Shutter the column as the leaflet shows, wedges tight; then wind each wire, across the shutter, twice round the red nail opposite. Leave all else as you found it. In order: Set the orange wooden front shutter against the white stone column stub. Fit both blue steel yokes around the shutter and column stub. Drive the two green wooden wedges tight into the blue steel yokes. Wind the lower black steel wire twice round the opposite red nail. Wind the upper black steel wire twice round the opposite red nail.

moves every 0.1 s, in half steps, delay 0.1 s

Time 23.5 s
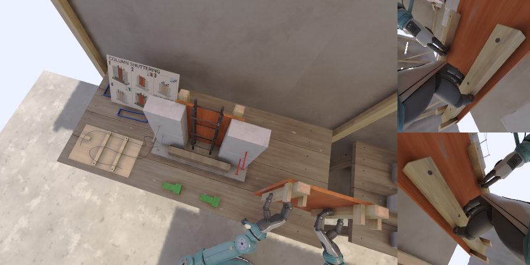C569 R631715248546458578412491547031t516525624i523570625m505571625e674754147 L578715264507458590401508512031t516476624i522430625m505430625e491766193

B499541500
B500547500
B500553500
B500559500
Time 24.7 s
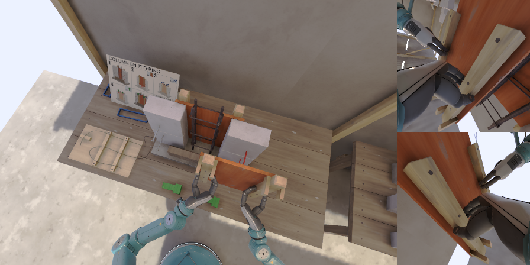C569 R556715271546458578412492547031t516525624i520570625m505571625e598754170 L503715288507458590401509512031t516476624i522430625m505430625e415766217

B500557500
B500551500
B500545500
B500538500
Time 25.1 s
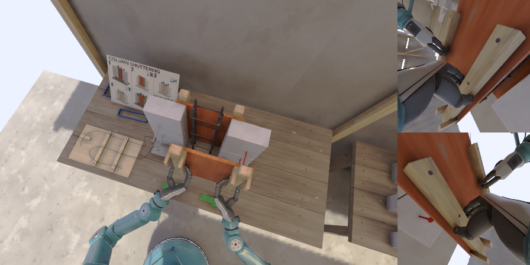C569 R532715278546458578412492547031t516525624i520570625m505571625e576754177 L479715295507458590401509512031t516476624i522430625m505430625e393766224

B500531500
B500523500
B500514500
B500506500
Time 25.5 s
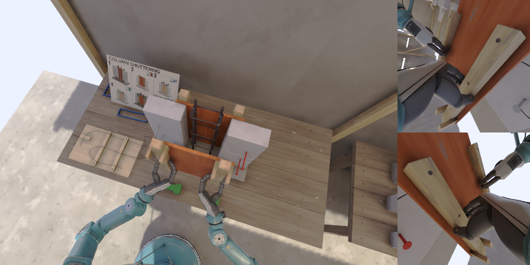C569 R520715282546458578412492547031t516525624i520570625m505571625e565754181 L467715299507458590401509512031t516476624i522430625m505430625e382766227

hold
hold
hold
hold
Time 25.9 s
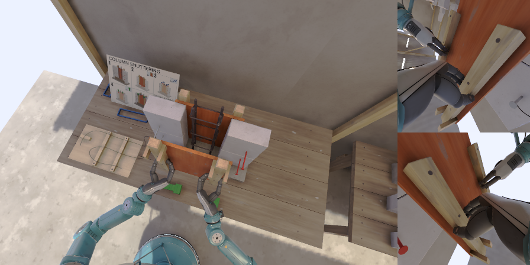C569 R520715282546458578412492547031t516525624i520570625m505571625e565754181 L467715299507458590401508512031t516476624i522430625m505430625e382766227

R513496526 L511498526
R526496554 L524500555502500498500
R536498573504502501500t502535486 L534500575504500497500
R536500577506502499500 L537500581
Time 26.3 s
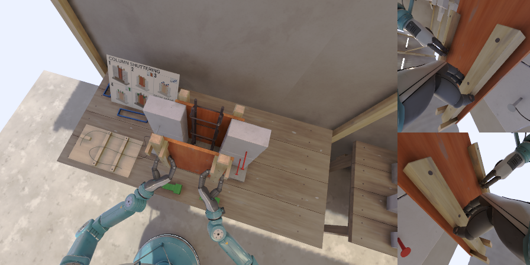C569 R523715290546457578412492547031t516525624i520570625m505571625e563754185 L470715306507457590401509512031t516476624i522430625m505430625e388765232

R536498575 L534498575504500497500
R532498567504500501500e470506536 L531498568504500497500
R523496549 L521498551
R514498534 L512498534
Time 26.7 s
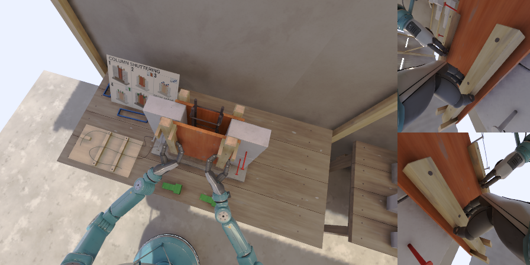C569 R530715305545455577412491547031t515525624i520570625m505571625e558755192 L477716321507455589401509513031t516476624i522430625m505430625e399763238

R511500525 L506502523
R508508521 L506508519
R506520511e476514500 L504518513
R503528504e491508496 L501526504
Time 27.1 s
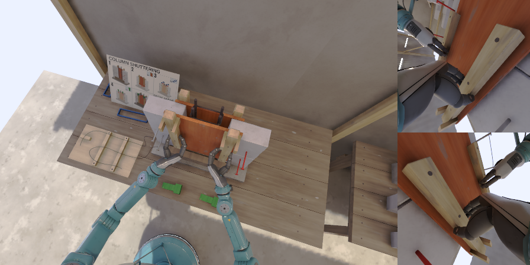C569 R532717310545455577412491547031t515525624i520570625m505571625e553757194 L479717326507455589401509513031t516476624i522430625m505430625e403763238

R502532500 L498532500
R502534500 L500536500
R502536498500502502500 L500536500500498498500
R500538498 L500540500498498498500
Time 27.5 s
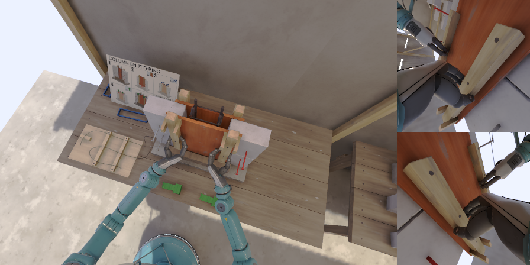C569 R532725310545455577412491547031t515525624i520570625m504571625e555757193 L479725327507455589401509513031t516476624i522430625m505430625e407766233

R500536498498500500500 L498538498
R500532498 L498534498
R502524498 L500524500500500500500
R502518498500502502500 L500516500
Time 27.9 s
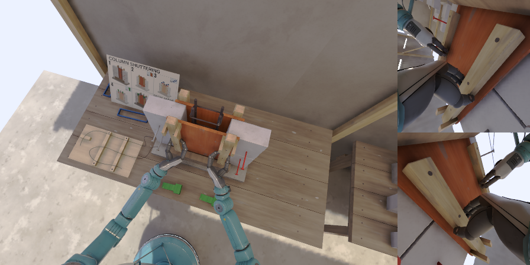C569 R532733310545456578412492547031t515525624i520570625m504571625e557756192 L479734327507456590401509512031t516476624i522431625m505430625e410768228

R500508498 L498506498
L498500498500498498500
hold
hold
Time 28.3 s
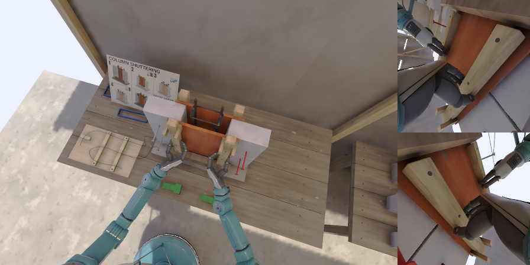C569 R532735310546457578412491547031t515525624i520570625m504571625e556756192 L479735326507456590401509512031t516476624i522431625m505430625e410768227

R500498500t501519495i500487497m500493498 L498500500t500482495i499513497m500507498
Rt501500500i500499500m500499500 Lt501500500i500501500m500501500
Rt500499500i500501500m500501500 Lt500501500i500499500m500499500
Rt500499500i500502500m500502500 Lt500501500i500499500m500499500
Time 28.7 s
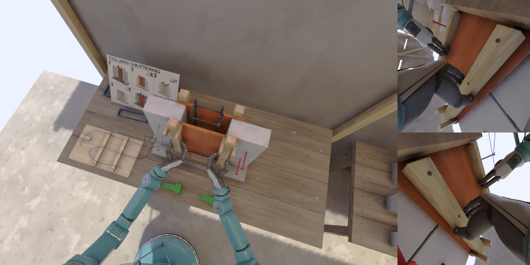C569 R532735310546456577412491547034t516522625i520571625m504571625e556756192 L479735326507456590401509512034t516478624i522429626m505428626e411768227

Rt499499500i500502500m500502500 Lt500502500i500499500m500499500
Rt499498500i500502500m500503500 L500502500t500503500i500498500m500498500
Rt499491500i500508500m500509500 Lt499509500i500492500m500492500
Ri500509500m500509500 Li499489499m499489499
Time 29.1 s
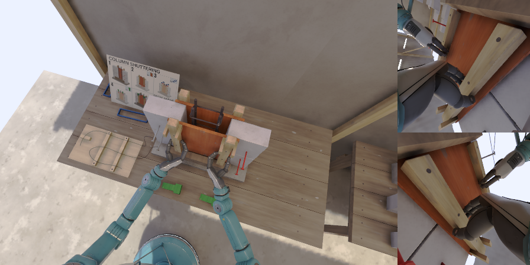C569 R532735310546456577412491547041t515520625i520575626m504576625e556756192 L479735326506456590401510512041t516481624i522425626m505425626e411768227

Ri500506500m500505500 Li499494500m499494500
Ri501501500 Lm499499500
Rm500499500
Li500501500
R495500485 L495500485
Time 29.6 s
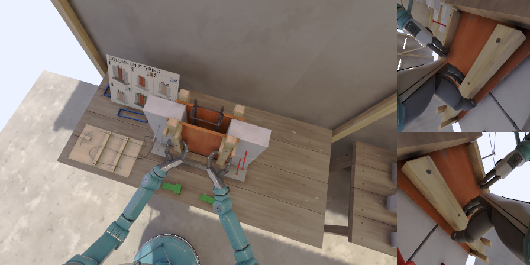C569 R532735310546456577412491547053t515513625i521580626m504581625e556756192 L479735326506456590401510512053t515487624i521419626m504419626e411768227

R488500457 L486500456
R480496435t500495500i500506500m500505500 L475496431t500505500i500495500m500495500
R476490423502500502500t500489500i500511500m500511500 L470488422t500509500i500490500m500490500
R482468424508502509500 L459466430499498496500t500509500i500491500
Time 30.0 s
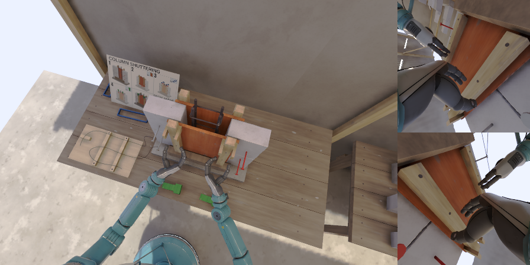C569 R528734298546457577412490547062t515509625i521586626m504585625e555761182 L475735314507457590401510512061t515491624i521415626m504415626e403772218

R492434432513502518500i500506500 L441434446497498492500
R501404447519502527500 L427412468496498489500
R509388460522502533500 L417408489498496486500
R517382471523500537500 L411414516497496482500
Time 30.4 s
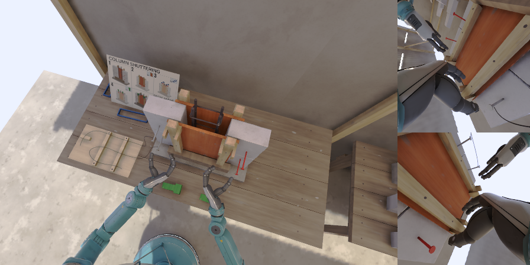C569 R529716286555457571417469546074t515502625i521591626m504592625e550765176 L460719306502459591402517509072t515497624i521410626m504410626e385769221

R520378478523498537500 L410428543496496480500
R521376490521496539500 L410442567498498478500
R523376502519494539500e498474580 L413458583498498478500
R522376510518490542500e502460591 L416464586500498478500
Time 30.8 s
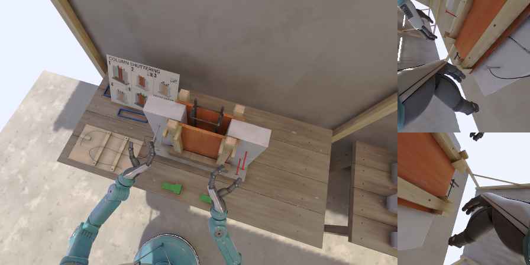C569 R534691283565464567428441537075t515502625i521591626m504592625e548763188 L441706319494462592406532508072t515497624i521410626m504410626e377764229

R519376517514486542500 L416462584500500476500
R511380516509482541500 L427460566500502480500
R500388512507478537500 L443462543501502486500
R492406503504480532500 L465474521503500491500
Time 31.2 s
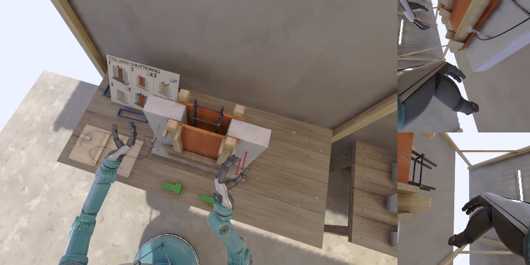C569 R536666286565478573446419524075t515502625i521591626m504592625e548751208 L425698333490462592411545509072t515497624i521410626m504410626e376759236

R489434496500484522500 L485488507501500496500
R491462494498488513500
R495484497 L502500500
hold
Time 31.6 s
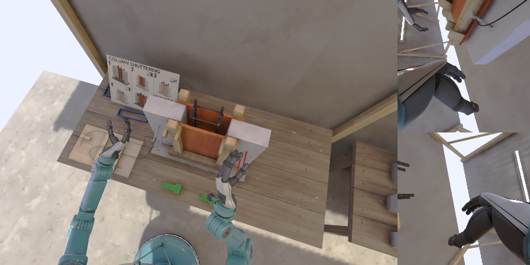C569 R534657286561485578453414520075t515502625i521591626m504592625e547744215 L423696334489462592412547509072t515497624i521410626m504410626e376759236

hold
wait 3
R502500500
hold
R502500500
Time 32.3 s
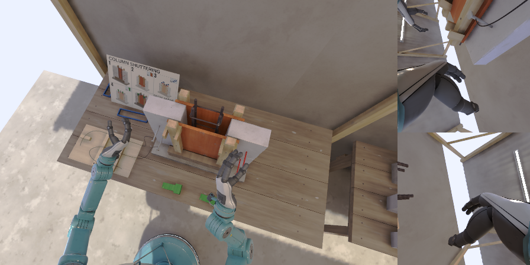C569 R534657286561485578453414520075t515502625i521591626m504592625e547744215 L423697334489462592412547509072t515497624i521410626m504410626e376759236

hold
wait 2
B500503499
B501508497
B501514495
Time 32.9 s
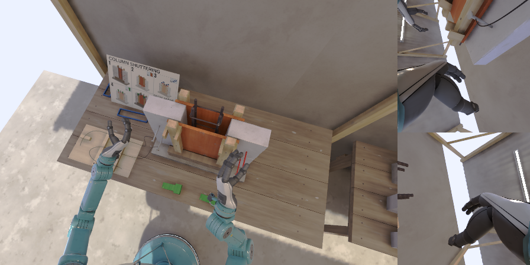C569 R534657286561485578453414520075t515502625i521591626m504592625e546744215 L423696334490462592412546509072t515497624i521410626m504410626e375759237

B501520493
B502526491
B502532489
B502537488
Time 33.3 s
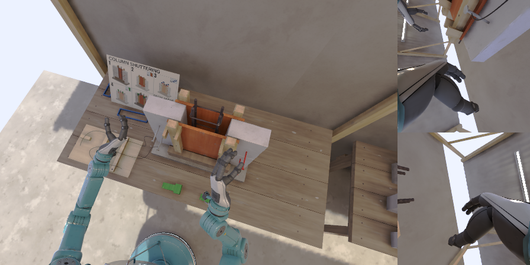C569 R528657287563485577454414521075t515502625i521591626m504592625e537744217 L418696338492462592412547511072t515497624i521410626m504410626e367759243

B503542486
B504547484
B504551482
B504555481
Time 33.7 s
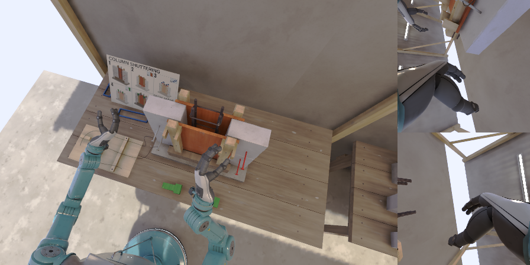C569 R516657291566485574455414523075t515502625i521591626m504592625e521744220 L409697347496462592413547515072t515497624i521410626m504410626e352759255

B504559480
B505562479
B505564478
B506567477
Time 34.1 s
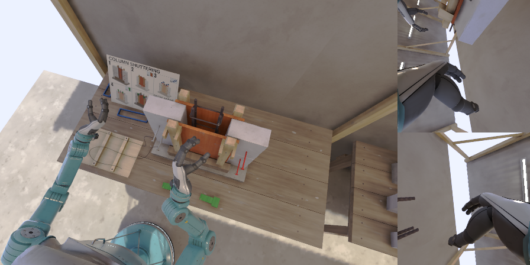C569 R500657297570485569456414526075t515502625i521591626m504592625e500744226 L396697360502462592414547521072t515497624i521410626m504410626e333759272

B506569477
B506570476
B506571476
B506572475
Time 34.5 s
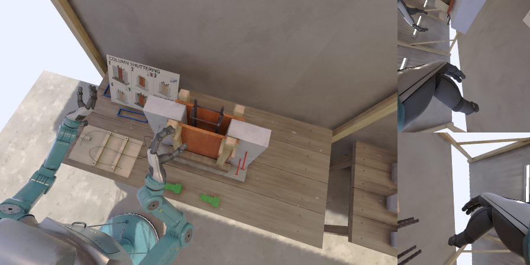C569 R481657305575485564458414529075t515502625i521591626m504592625e476744235 L383697376509462592416547527072t515497624i521410626m504410626e314759293

B505572475
B505571476
B506569477
B506568477
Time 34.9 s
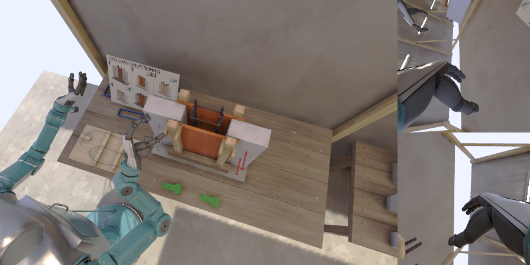C569 R463657315580485558461414532075t515502625i521591626m504592625e452744245 L370696393515462591418547533072t515497624i521410626m504410626e295759315

B505566477
B505564478
B505561479
B505558480
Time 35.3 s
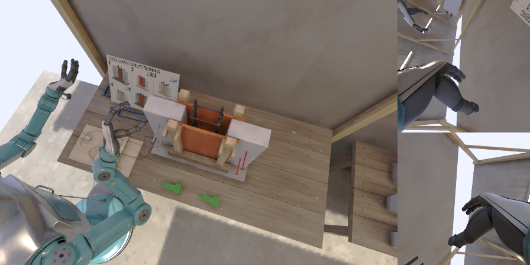C569 R447657325584485552463414535075t515502625i521591626m504592625e432744256 L359696409522462590421547539072t515497624i521410626m504410626e280759337

B504554482
B504550483
B503545484
B503540486
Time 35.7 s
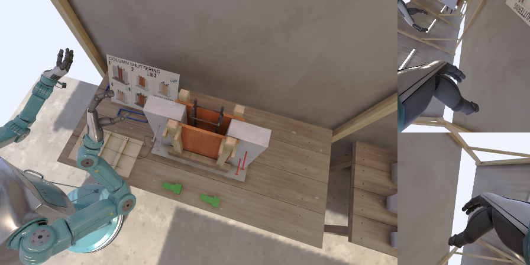C569 R434657334587485547465414537075t515502625i521591626m504592625e416744266 L352697423527462588423547544072t515497624i521410626m504410626e269759354

B502535488
B502530490
B502524492
B501519494
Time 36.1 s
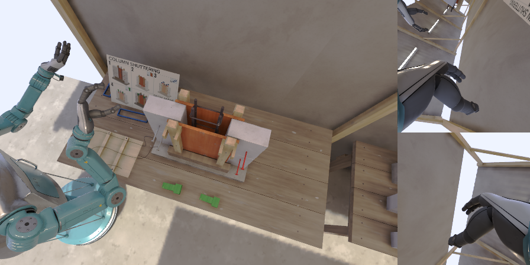C569 R427657341588485544466414538075t515502625i521591626m504592625e407744272 L348697432530462587425547546072t515497624i521410626m504410626e262759365

B501513496
B500507497
hold
hold
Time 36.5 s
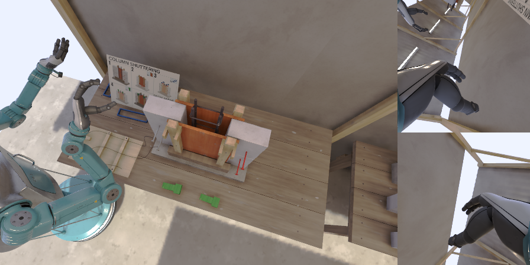C569 R425657343589485543467414539075t515502625i521591626m504592625e405744274 L346697435531462587425547547072t515497624i521410626m504410626e261759368

hold
hold
hold
R501510502e492514509 L501510502e500508500
R502526503e483536518 L501526502e500524503
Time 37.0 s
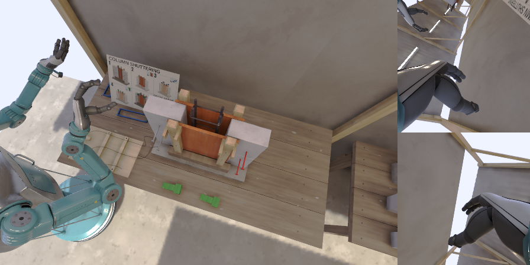C569 R425657342589485543467414539075t515502625i521591626m504592625e404745274 L346697435531462587425547547072t515497624i521410626m504410626e261759368

R504542505498500501500e482554523 L502544503498500501500e501540504
R504552505e484564522 L502552503e501550502
R504556502e484566519 L501556502e502554499
R500550500e491560519 L500550500e500550503
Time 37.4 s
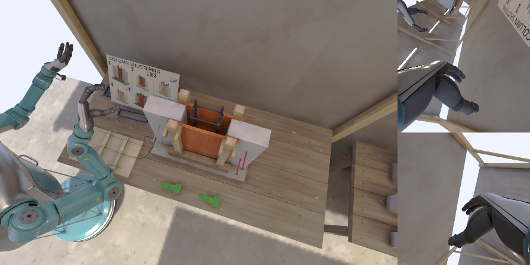C569 R425667343589486544467414539075t515502625i521591626m504592625e400758278 L347707435531463587425546547072t515497624i521410626m504410626e261769368

R500542500e497552520 L500542500e499548506
R500540500e498550521 L500540500e499546506
R499540498e497550520 L500542500e499546506
R499538498e498548521 L499538498e498544507
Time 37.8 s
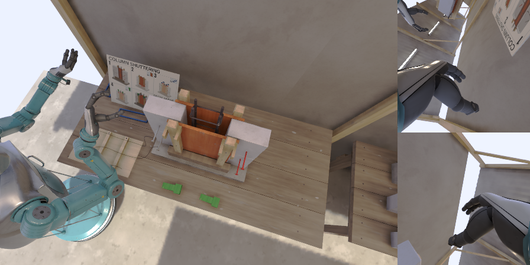C569 R426676343589486543467414539075t515502625i521591626m504592625e400769282 L347716435531463587425546547072t515497624i521410626m504410626e261779369

R498532497e501544524 L498532497e497542510
R496522495e505534531 L498520497e496536515
R495506496502500499500e501518524 L498506497502500499500e498520511
R496498498 L497498500
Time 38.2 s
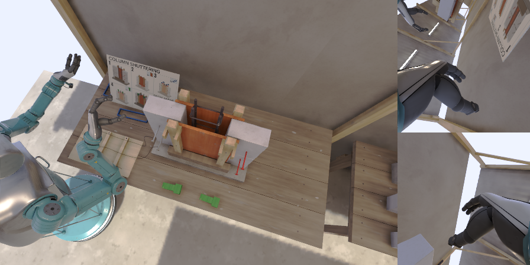C569 R425682343589486543467414539075t515502625i521591626m504592625e400776288 L347722435531463587425546547072t515497624i521410626m504410626e260787372

hold
hold
hold
hold
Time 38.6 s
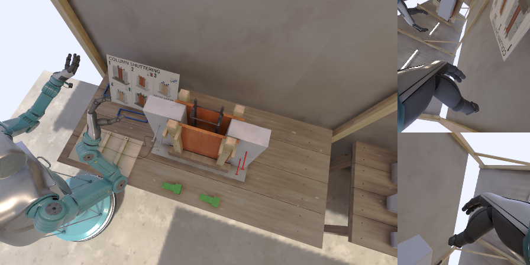C569 R425682342589485543467414539075t515502625i521591626m504592625e400776288 L346722435531462587425547547072t515497624i521410626m504410626e260786372

R498516507495494506500e512498489 L501508502494498502500
R496532515488488514500e529494479 L504516505485496504500
R497544522479480523500e547482473 L505522506478494507500e489492508
R495550531474476529500e560468470 L503526510470492510500e483484518
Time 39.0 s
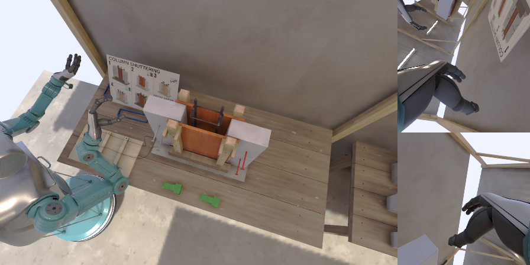C569 R424686345587494549470414542075t515502625i521591626m504592625e405774284 L347724436530469590423548542072t515497624i521410626m504410626e259786372

R499544533467474537500e560452483 L500530517462490513500e477472529
R504536532463474540500e545444507 L499534523458490517500e477460542
R504526532461474541500e543430518 L497532527454492519500
R507522532459478543500e541422519 L494532529455494521500
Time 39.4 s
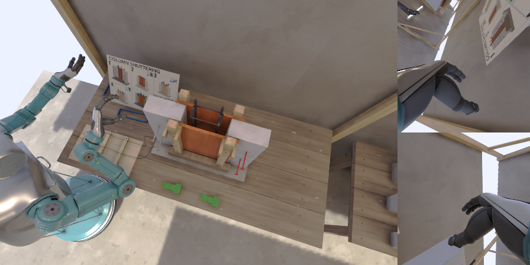C569 R423696352573529562483420557075t515502625i521591626m504592625e416763284 L347732440525498597416549523072t515497624i521410626m504410626e254778380

R508524534458484544500e526426528 L493530530456496525500
R503534538458486544500e515434526 L492528533456498525500
R497556547457490542500e511446519 L491528534455500526500
R494576552455496541500e510458510 L492530533456502528500
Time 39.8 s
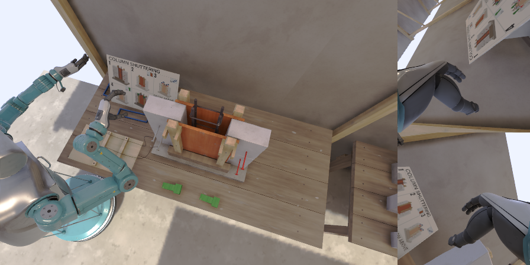C569 R424704359551567554498438578075t515502625i521591626m504592625e421749289 L345739446520532593408539506072t515497624i521410626m504410626e251763391

R487592552459500535500e503478508 L494532532457506527500
R483602550467502529500e498496507 L497534532457508527500
R480610550473504525500e494512505 L501540529457510527500
R479612548475504521500e491514504 L505544524458512524500
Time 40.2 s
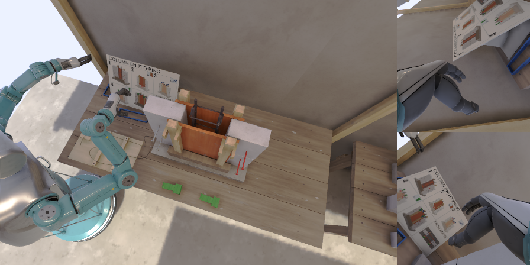C569 R420725369532589532511463592075t515502625i521591626m504592625e420747290 L343747453513562577402520501072t515497624i521410626m504410626e254752398

R476612545478504517500e489516506 L510552517458516524500
R475612543481504514500e489516506 L518558514458518521500
R475614543482506513500e481524511 L526570508460520520500
R475612541484506512500 L531578502460520517500
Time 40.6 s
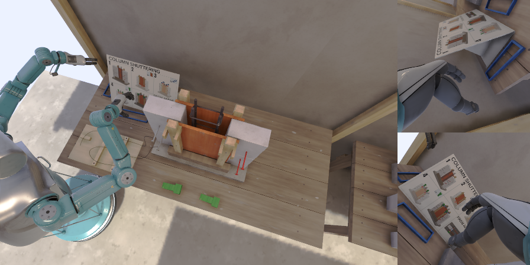C569 R415750378521596515518481596075t515502625i521591626m504592625e417750292 L346760456509584553400505509072t515497624i521410626m504410626e265750402

R474614539486506511500 L535584494462520513500
R474612539487504510500 L540584487466518511500
R474610539489504508500 L540578483472516509500
R475604536489504508500 L537570483478514507500
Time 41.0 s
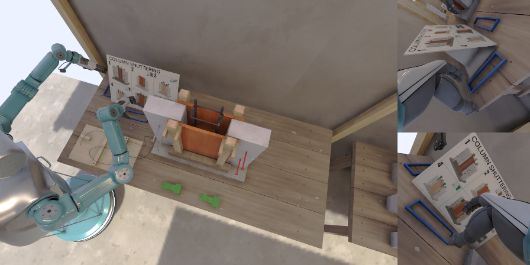C569 R409774387514599504523493597075t515502625i521591626m504592625e409757297 L354778453506596528403499523072t515497624i521410626m504410626e280750402

R480582527490504507500 L528554487484510502500
R487554520495504504500 L518536491490508500500
R493526510498502501500 L509518496496504501500
hold
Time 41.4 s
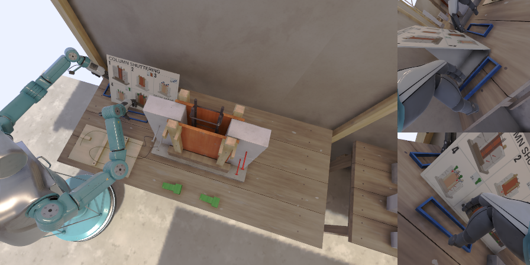C569 R405789392510599497526500597075t515502625i521591626m504592625e404760300 L359788450506598517405501530072t515497624i521410626m504410626e288751401

hold
R500500500
hold
R502506499t500504500i500496500m500496500 L508504497t500495500i500504500m500505500
